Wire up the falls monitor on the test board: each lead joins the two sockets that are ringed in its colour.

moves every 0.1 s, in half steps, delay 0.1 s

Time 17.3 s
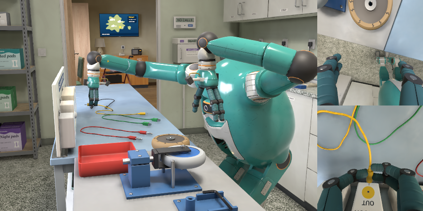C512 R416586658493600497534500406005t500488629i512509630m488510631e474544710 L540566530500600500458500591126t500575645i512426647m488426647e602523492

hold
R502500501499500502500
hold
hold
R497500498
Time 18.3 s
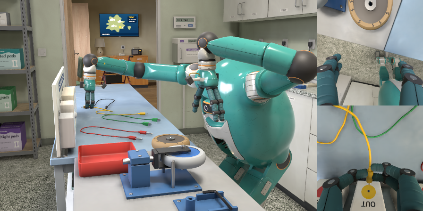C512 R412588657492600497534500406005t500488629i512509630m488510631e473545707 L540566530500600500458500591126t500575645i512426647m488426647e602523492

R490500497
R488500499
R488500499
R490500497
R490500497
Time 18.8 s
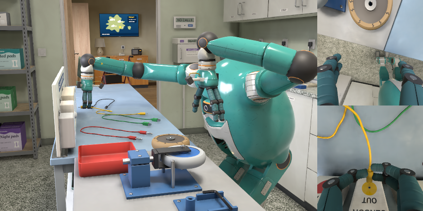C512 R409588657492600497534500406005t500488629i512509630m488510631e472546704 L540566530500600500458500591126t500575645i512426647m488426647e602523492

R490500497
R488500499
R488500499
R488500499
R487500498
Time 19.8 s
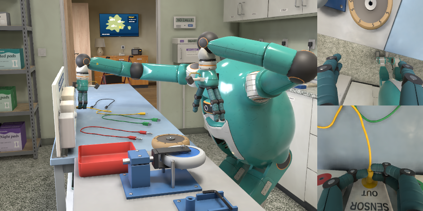C512 R404588655492600497535500406005t500488629i512509630m488510631e470545698 L540565530500600500458500591126t500575645i512426647m488426647e602523492

R480500497
R475502496
R496504499500500500500
hold
hold
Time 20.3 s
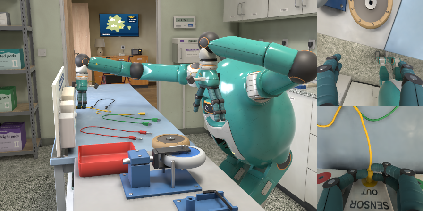C512 R404588655492600497534500406005t500488629i512509630m488510631e470545697 L541565530500600500458500591126t500575645i512426647m488426647e602523492

R494502498
hold
hold
R497502500
hold
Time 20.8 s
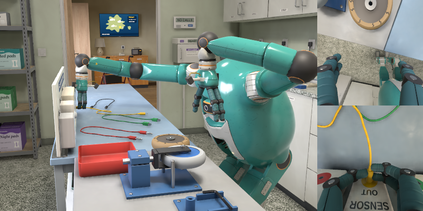C512 R404588655493600497534500406005t500488629i512509630m488510631e469545697 L540565530500600500458500591126t500575645i512426647m488426647e602523492

hold
hold
R500500500
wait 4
Rt500518487i500484490m500482489
Rt500510493i500492495m500491494
Rt500499499i500503499m500502498
Rt500494501i500508501m500507500
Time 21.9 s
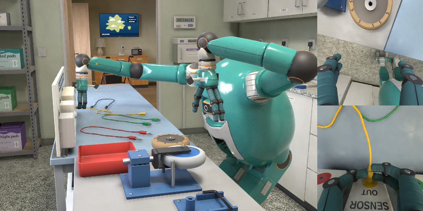C512 R404588655493600497534500406005t500488629i512509630m488510631e470545697 L540566530500600500458500591126t500575645i512426647m488426647e602523492

Rt500494501i500508501m500507500
Rt500495501i500507501m500506500
Rt500498500i500502500m500502500
hold
R502488501m500499500
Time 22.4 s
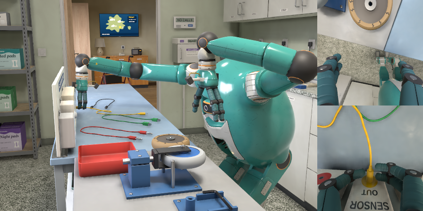C512 R404588655493600497535500406020t500481629i512518631m488518631e470545697 L540566530500600500458500591126t500575645i512426647m488426647e602523492

R506462502499500502500t500501500
R524450505499492502500
R554460511500474500500
R574480515502454501500
R574494518502436501500
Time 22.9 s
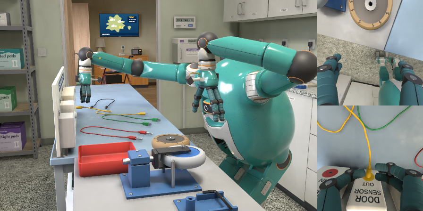C512 R410579656492600496543500410018t500482629i512517631m488517630e472542703 L540566530500600500458500591126t500575645i512426647m488426647e602523492

R570504517501426498500
R565508517501422498500
R564508515501422498500
R565508517501424498500
R565508517500424500500
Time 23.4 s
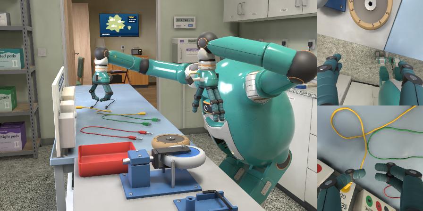C512 R429580661495600493590501457018t500482629i512517631m488517630e480541720 L540566530500600500458500591126t500575645i512426647m488426647e602523492

R564508515500424500500
R564508515501424498500
R565508517501424498500
R564508515500424500500
R564510515501422498500
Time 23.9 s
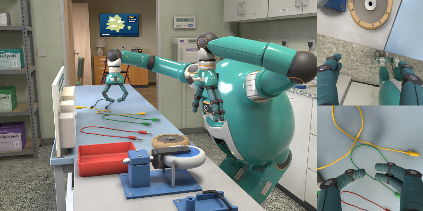C512 R447582666501600492596501528018t500482629i512517631m488517630e490536731 L540566530500600500458500591126t500575645i512426647m488426647e602523492

R564508515501422498500
R565508517501424498500
R565508517500424500500
R564508515500424500500
R562508514501426498500
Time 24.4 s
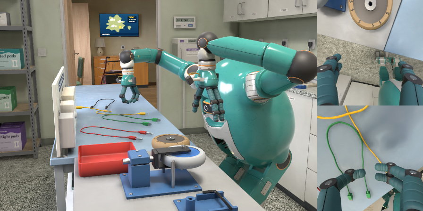C512 R465584671506600495553501585018t500482629i512517631m488517630e501528738 L540566530500600500458500591126t500575645i512426647m488426647e602523492

R558508513501430498500
R550508513500440500500
R540504510500454500500
R525502506501470498500e514494505
R510502503501486498500e502504504
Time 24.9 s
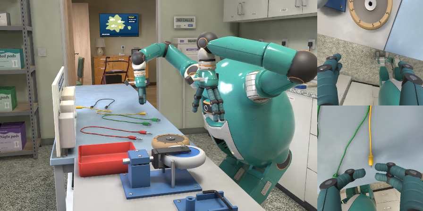C512 R480586675508600500496500600018t500482629i512517631m488517630e511519741 L540566530500600500458500591126t500575645i512426647m488426647e602523492

hold
hold
hold
R496510499t500495500i500505500m500505500
R488520499
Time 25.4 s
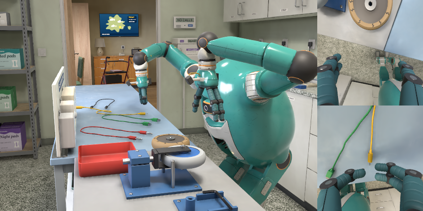C512 R481587675508600501489500599018t500482629i512517631m488517630e511519741 L540566530500600500458500591126t500575645i512426647m488426647e602523492

R483532500i500504500
R482540501
R484542501
R489542502500498500500
R494536501
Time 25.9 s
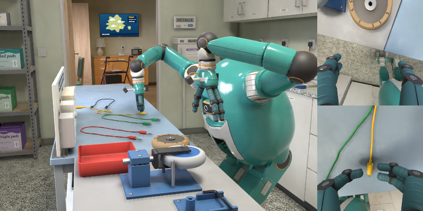C512 R477596675509600501489500599028t500477629i512522631m488522631e507523740 L540566530500600500458500591126t500575645i512426647m488426647e602523492

R498524499
R501512498
R500504500
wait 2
Rt500506500i500496501m500495500
hold
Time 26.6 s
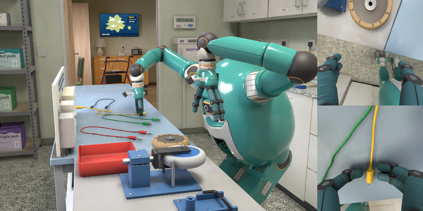C512 R476601675508600501489500599027t500477629i512522630m488522631e505525740 L540566530500600500458500591126t500575645i512426647m488426647e602523492

Ri500496501m500495500
Rt500503500i500496501m500495500
Rt500502500i500496501m500495500
Rt500502500i500496501m500495500
Rt500503500i500496501m500495500
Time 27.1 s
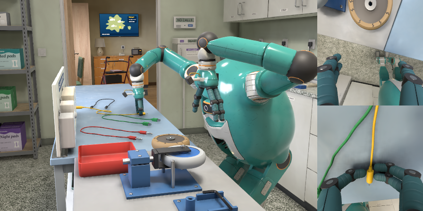C512 R476601675508600501489500599014t500484629i512515630m488514631e505525740 L540566530500600500458500591126t500575645i512426647m488426647e602523492

Rt500503500i500496501m500495500
Rt500499500i500496501m500499500
Rt500499500i500500501
Rt500507495i500495497m500493496
Rt500516490i500490494m500487492
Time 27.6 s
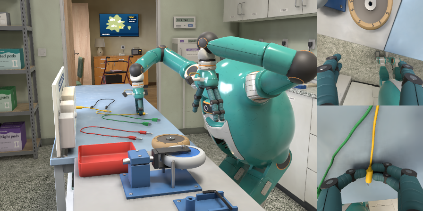C512 R476601675508600501489500599010t500484630i512511630m488512631e505525740 L540566530500600500458500591126t500575645i512426647m488426647e602523492

Rt500520486i500485491m500483489
Rt500519487i500485491m500483489
R500484500i500485491m500482489
R500454500i500485491
R496428495500518500500t500519487
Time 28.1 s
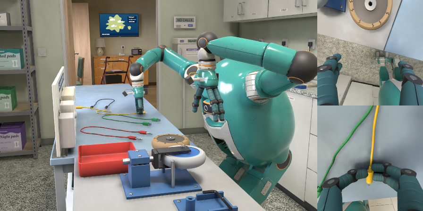C512 R476598675509600501489500599005t500488628i512510629m488510630e505525740 L540566530500600500458500591126t500575645i512426647m488426647e602523492

R492416487498546499500
R483428467498566499500
R469456441500576500500
R458482426500580497500e413568456
R456496419498580499500
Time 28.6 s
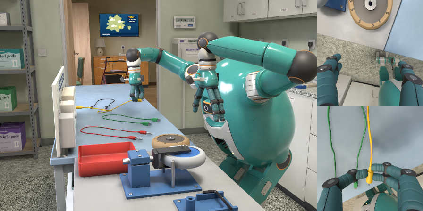C512 R471581665508600496540500592005t500488628i512510629m488511630e500528737 L540565530500600500458500591126t500575645i512426647m488426647e602523492

R457500417500580500500
R457502417500580500500
R456502419500580500500
R456502419500582500500
R456500419498582499500
